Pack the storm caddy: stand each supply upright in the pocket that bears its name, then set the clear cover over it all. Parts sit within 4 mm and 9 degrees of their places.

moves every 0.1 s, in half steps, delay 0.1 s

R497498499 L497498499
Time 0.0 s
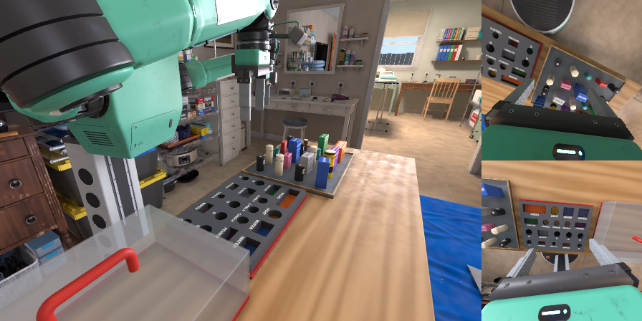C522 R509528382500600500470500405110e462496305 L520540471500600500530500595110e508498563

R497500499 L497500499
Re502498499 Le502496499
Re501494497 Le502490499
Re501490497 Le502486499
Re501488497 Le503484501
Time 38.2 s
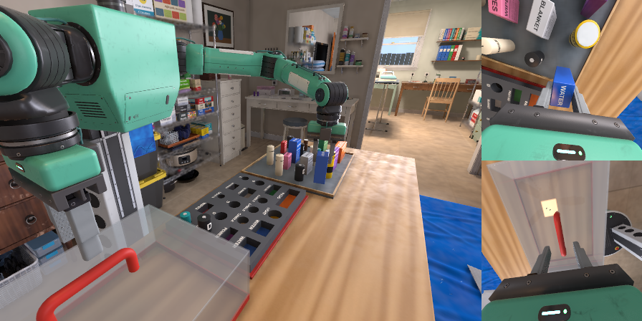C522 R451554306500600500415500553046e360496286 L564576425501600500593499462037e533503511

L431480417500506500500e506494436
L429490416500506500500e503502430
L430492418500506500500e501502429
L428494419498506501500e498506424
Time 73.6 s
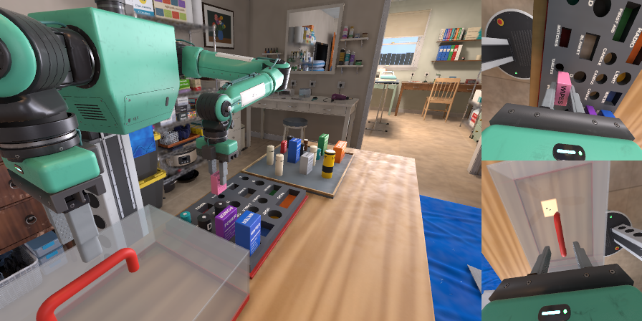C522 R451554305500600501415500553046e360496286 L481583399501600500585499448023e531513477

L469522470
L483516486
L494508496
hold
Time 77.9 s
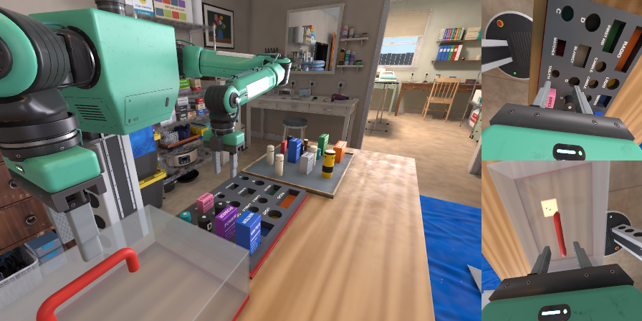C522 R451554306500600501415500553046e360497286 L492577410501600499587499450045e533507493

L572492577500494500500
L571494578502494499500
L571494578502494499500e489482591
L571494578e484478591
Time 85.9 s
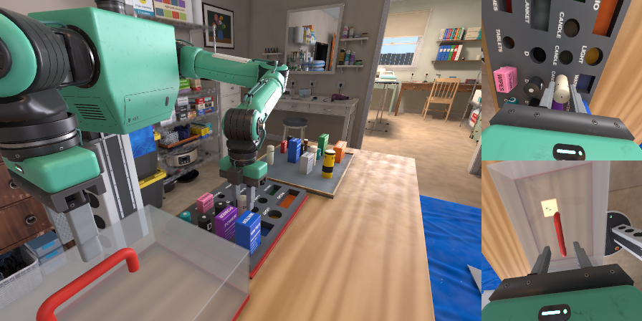C522 R451554305500600501415500553046e360496286 L501588377501600500584499446029e527514466

L499506503
L499504503
hold
hold
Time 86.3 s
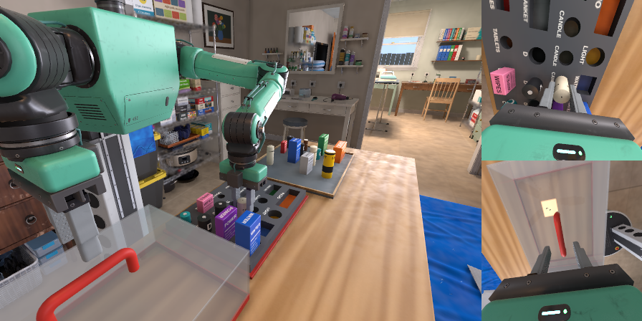C522 R451554306500600501415500553046e360496286 L501590377501600500584499446029e527515466

L499500503500500500510
L499500503500500500509
hold
L499498503
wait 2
L499488503
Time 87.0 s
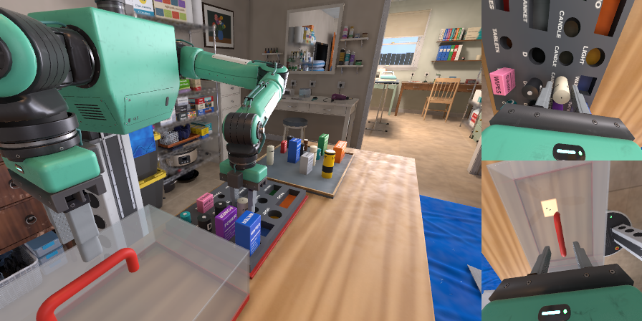C522 R451554306500600501415500553046e360496286 L501590377501600500584499446038e527515466

L500476504
L509464520
L519458542
L532462569e523472569
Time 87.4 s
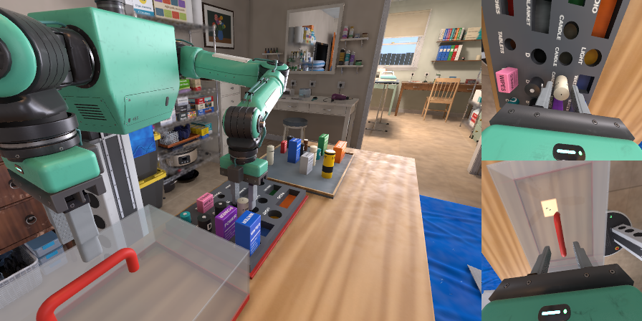C522 R451554305500600501415500553046e360496286 L502584380501600500584499446038e529511471

L543470588e524474590
L547476597e520478601
L548480599500500500516e513478602
L548484599
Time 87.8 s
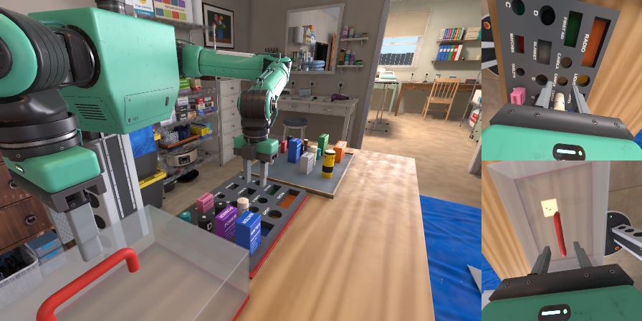C522 R451554306500600501415500553046e360496286 L512578399501600500584499446039e534505493

L546486600
L548488599
L548488601
L548490599e482486596
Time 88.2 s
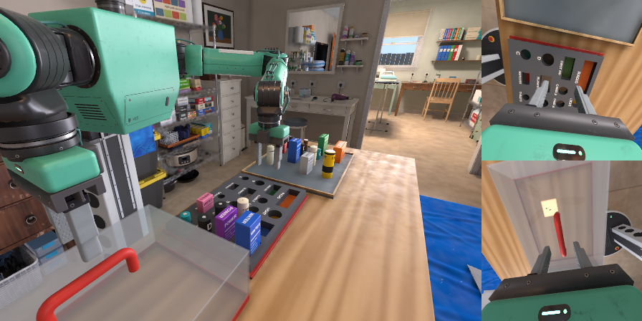C522 R451554306500600501415500553046e360496286 L523576421501600499584499446054e532503517

L548490599e478480591
L548490599
L546492600
L548492601
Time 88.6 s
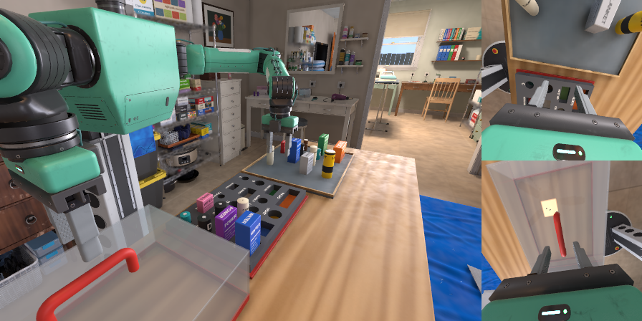C522 R451554305500600501415500553046e360496286 L534574443501600499584499446054e526500538

L548492601
L548494601e460492571
L546496600503502501500e461488564
L546496600e461494555
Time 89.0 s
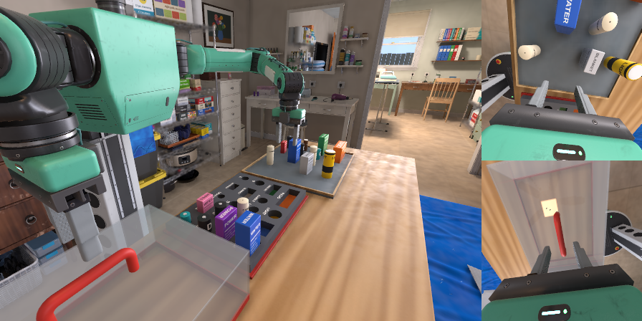C522 R451554306500600501415500553046e360496286 L544572462501600499584499446054e519499551

L546498596500500500500e461498553
L541502585
L532506569
L521510545
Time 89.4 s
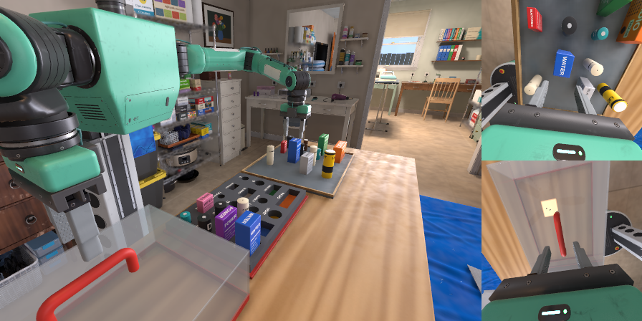C522 R451554306500600500415500553046e360497286 L555573484500600500584500445054e508498565

L511510524
L504506509
hold
hold
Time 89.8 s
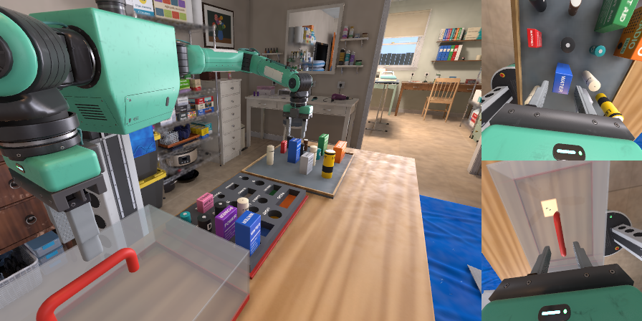C522 R451554306500600500415500553046e360497286 L558575489500600500584500445054e507499566

hold
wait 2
L497498499
hold
hold
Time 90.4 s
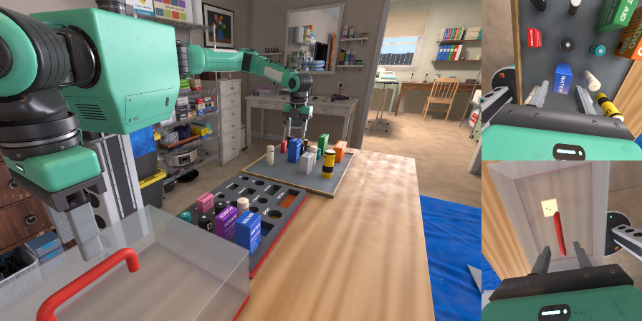C522 R451554306500600500415500553046e360497286 L558575489500600500584500446054e507499566

hold
L498510501
L498522501500502500500
L498536501
L498546501
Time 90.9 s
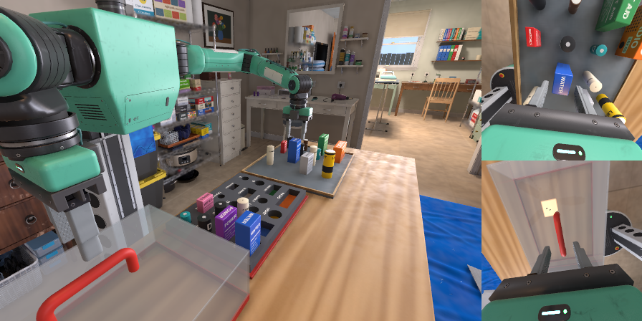C522 R451554306500600500415500553046e360497286 L558578488500600500583500445054e508501565

L499538503
L499522503
L498508501
hold
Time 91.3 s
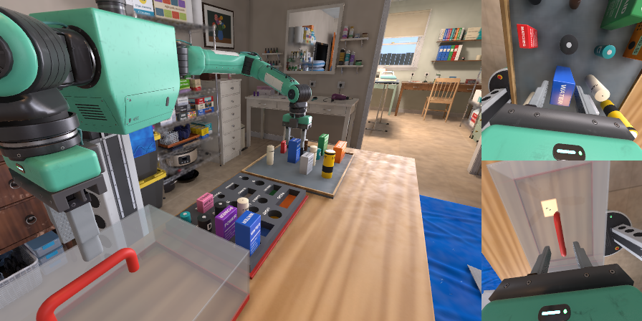C522 R451554306500600500415500553046e360497286 L558585489500600500583500445054e509503564

hold
L498498501500500500479
hold
hold
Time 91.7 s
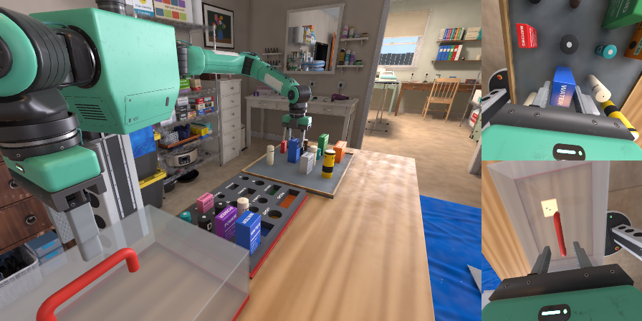C522 R451554306500600500415500553046e360497286 L558586488500600500583500445037e509503564

hold
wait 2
L497484499e505486496
L496470491e505484496
L487464462e516490482
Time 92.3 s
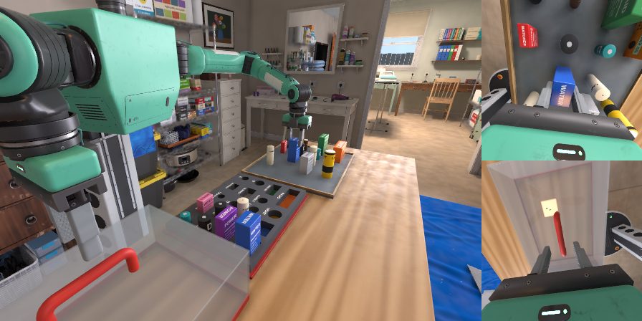C522 R451554306500600500415500553046e360496286 L558583488500600500583500445037e509501564

L473464431
L466470412
L464478402
L462484398500498500500e547496430
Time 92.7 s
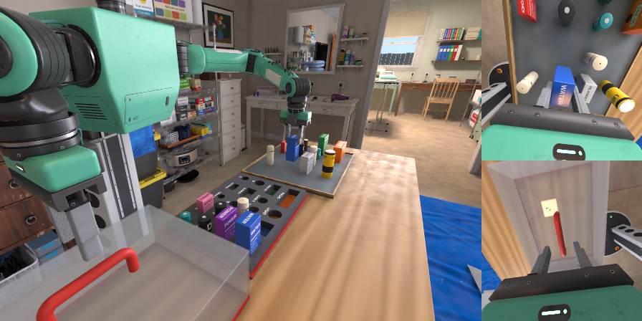C522 R451554306500600500415500553046e360496286 L551577469500600500583500445037e517501555

L463486400e546494426
Re504500498 L461488399
L461490399
L462490398
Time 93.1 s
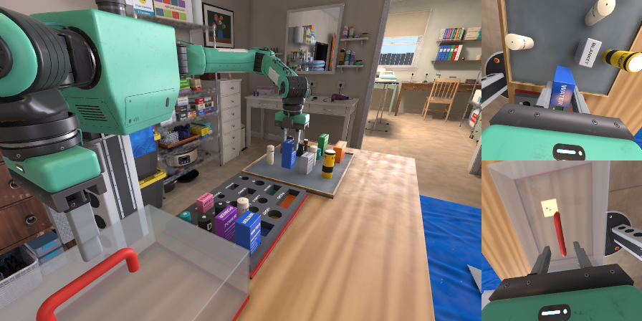C522 R451553306500600500415500553046e360496286 L542574447500600501584500446037e526499537

L461494399
L461492399
L461492401498498501500
L462494403
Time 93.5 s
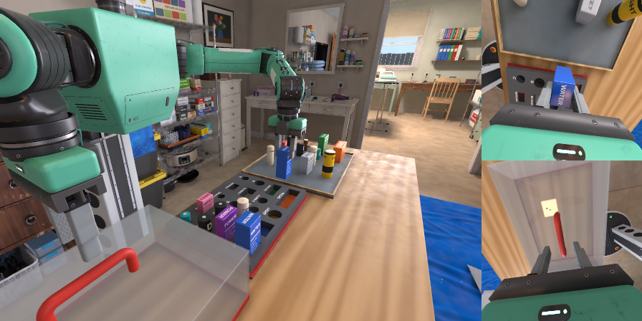C522 R451554305500600500415500553046e360496286 L534574424500600501584500446037e532501517

L463494400e513500398
L463496400499500498500
L461496401
L461496401
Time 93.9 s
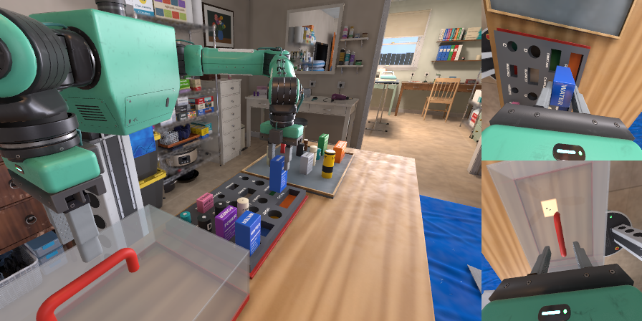C522 R451554305500600501415500553046e360497286 L525573401500600501584500446037e534502494

L462498403498498501500
L462502403e482508398
L463506405e477506401
L467510418499500498500
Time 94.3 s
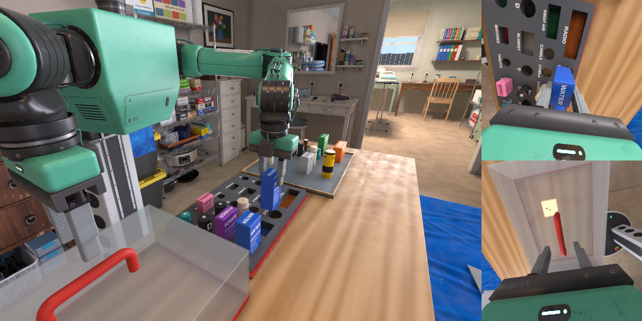C522 R451554305500600500415500553046e360496286 L517574379500600500585500447037e530504471

L475514435
L484514459
L492514482
L497508497
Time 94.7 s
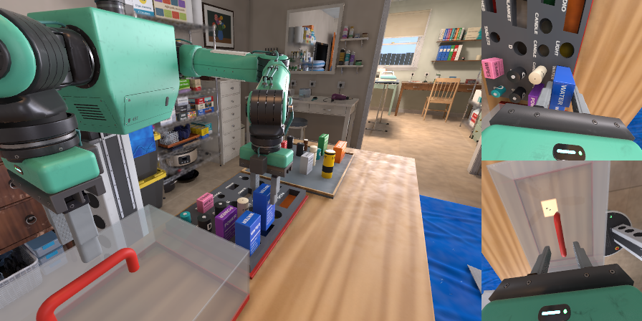C522 R451554305500600501415500553046e360496286 L513578368501600500585500447037e526507461

L498500501
hold
hold
hold
